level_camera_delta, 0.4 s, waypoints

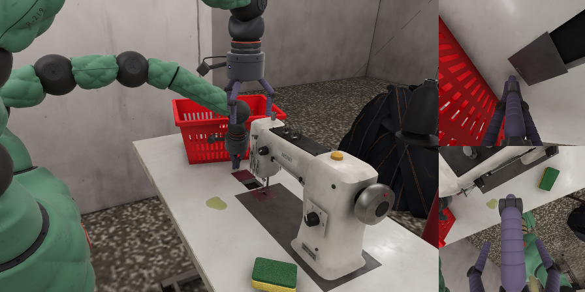R 56 240 686, 0 100 0, 54 0 -84, 102. L 58 549 1014, 0 96 29, 25 28 -93, 2. Camera 1329, 0 42 91, 100 0 0

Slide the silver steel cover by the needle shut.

R499500502500500500500 L511507478491501495498
